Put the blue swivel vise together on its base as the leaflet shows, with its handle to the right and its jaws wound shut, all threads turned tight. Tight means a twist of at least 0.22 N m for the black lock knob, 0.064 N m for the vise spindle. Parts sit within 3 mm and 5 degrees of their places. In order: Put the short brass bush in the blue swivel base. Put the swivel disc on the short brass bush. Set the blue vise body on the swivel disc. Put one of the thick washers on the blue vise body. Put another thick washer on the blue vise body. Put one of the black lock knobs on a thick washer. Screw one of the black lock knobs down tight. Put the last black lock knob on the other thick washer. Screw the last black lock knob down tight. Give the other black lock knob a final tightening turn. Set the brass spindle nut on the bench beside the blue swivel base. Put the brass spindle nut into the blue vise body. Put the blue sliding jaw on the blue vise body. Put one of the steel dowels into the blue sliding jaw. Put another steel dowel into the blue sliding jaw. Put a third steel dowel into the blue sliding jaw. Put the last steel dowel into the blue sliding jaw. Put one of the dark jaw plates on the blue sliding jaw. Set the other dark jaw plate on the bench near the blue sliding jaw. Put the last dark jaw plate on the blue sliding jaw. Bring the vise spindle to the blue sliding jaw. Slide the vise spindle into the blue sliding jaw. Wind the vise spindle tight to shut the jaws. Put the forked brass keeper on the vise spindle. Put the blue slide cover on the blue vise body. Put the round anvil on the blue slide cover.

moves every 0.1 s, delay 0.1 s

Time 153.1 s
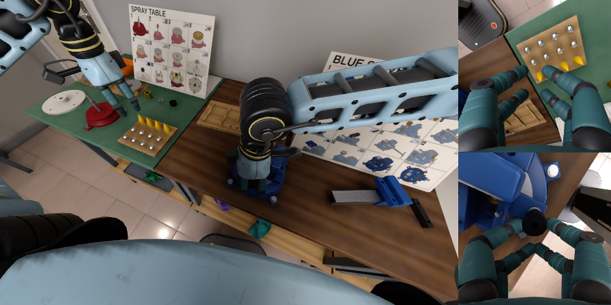C556 R515591291501600500494500400025t518479630i519521631m481506627r481494627e589520281 L433569333500600500434500575016t519517631i519484631m481484631r481516631e386543280

R500500495500475500500
R500500489501443500500
R502500488500432500500
R504499488500429500500t500500499
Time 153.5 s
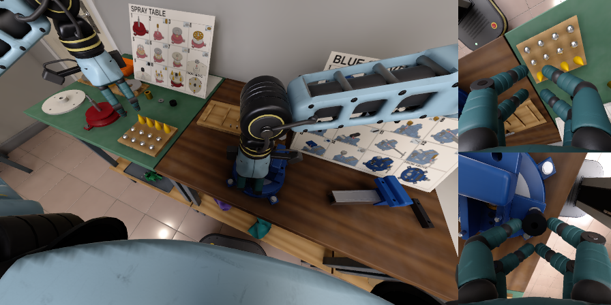C556 R515591291500600500501500400030t518477630i519523631m481508626r481492626e589521281 L433569333500600500434500575016t519517631i519484631m481484631r481516631e387543280

R507499489500429500500
R509500491500429500500e511513500
R510500493500434500500t500501500i500499500e511512499
R507500495500454500500e508508499
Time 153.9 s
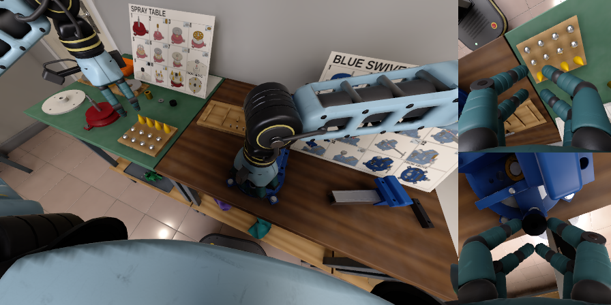C556 R516591287500600500571500430030t518477629i519523631m481508626r481492626e593526282 L433569333500600500434500575016t519517631i519484631m481484631r481516631e387543280

hold
hold
R500500499500499500500
hold
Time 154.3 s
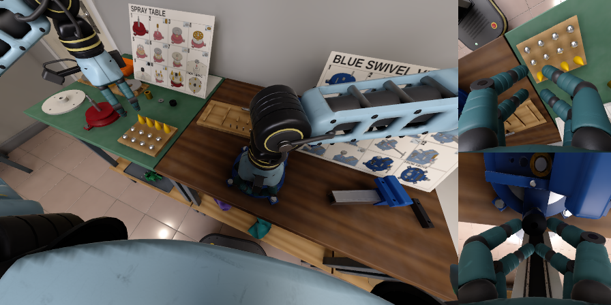C556 R518591286500600500597500474029t518478630i519523631m481508626r481492626e594528282 L433569333500600500434500575016t519517631i519484631m481484631r481516631e386543280

Ri500499499
R500499499500504500500t501502502i500501500m500511505r500489505
R497499501500525500500
R494500503500548500500t501503501
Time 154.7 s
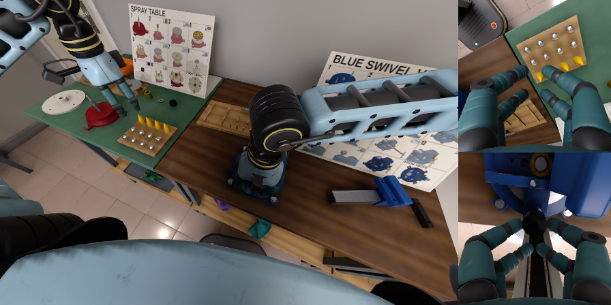C556 R518591286500600500596500470029t518478631i519523631m481512628r481488628e594528282 L433569333500600500434500575016t519517631i519484631m481484631r481516631e386543280

R493500505500564500500t500506497i500487496m500491497r500509497
R494500507500569501500t500514494i500475491m500476490r500523490
R496499508501570501500t500515493i500474489m500475488r500525488e492484497
R498499510501571500500t500510497i500483494m500489495r500511495e492483496
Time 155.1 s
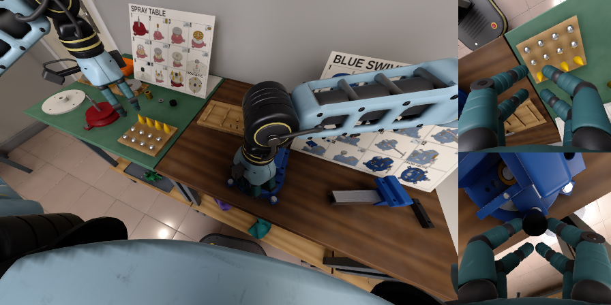C556 R516591288500600500548500412024t519480630i519521630m481506627r481494627e591525282 L433569333500600500434500575016t519517631i519484631m481484631r481516631e387543280

R500499510500571500500t500503500i500495499m500502501r500498501e493483495
R501499509500563500500t500499500i500502500m500508502r500492502
R501499502500521500500t500497500i500504500m500510502r500490502
R500499494501474500500
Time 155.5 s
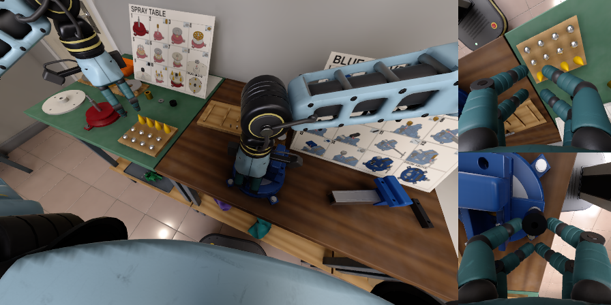C556 R515591292500600500468500405028t519479631i519522631m481509628r481490628e589519281 L433569333500600500434500575016t519517631i519484631m481484631r481516631e387543280

R500499489500443500500
R502500488500432500500i500499500
R504500488500430500500i500498500
R506500489500429500500t500503501i500497501m500504502r500497502
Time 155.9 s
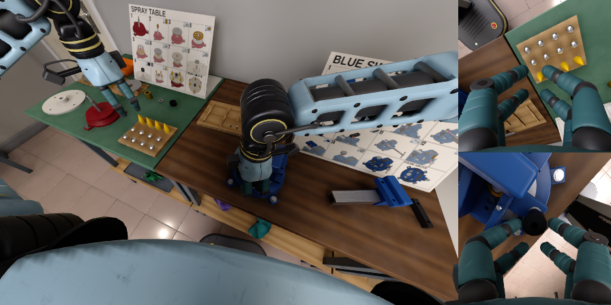C556 R515591289500600500534500406031t519477630i519524630m481516629r481484629e590523282 L433569333500600500434500575016t519517631i519484631m481484631r481516631e387543280

R509499491500429500500i500497501e511513500
R509500493500438500500t500504501i500496501e510511499
R504500497500479500500t500508497i500486496m500488496r500512496e504503499
R497500501500525500500t500517493i500474488m500474488r500525488e496495500
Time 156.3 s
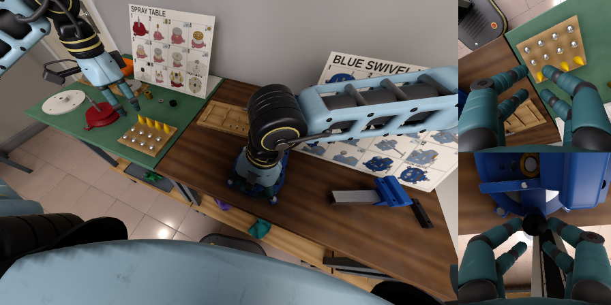C556 R517591287500600500589500454028t519478632i519523632m481519631r481481631e593528282 L433569333500600500434500575016t519517631i519484631m481484631r481516631e386543280

R493500505500557500500t500517492i500474488m500475488r500525488
R493499507500569500500t500512495i500480492m500489495r500511495
R495499509500571500500t500508497i500485494m500497499r500503499
R497499510501571500500t500506499i500489497m500499500r500501500
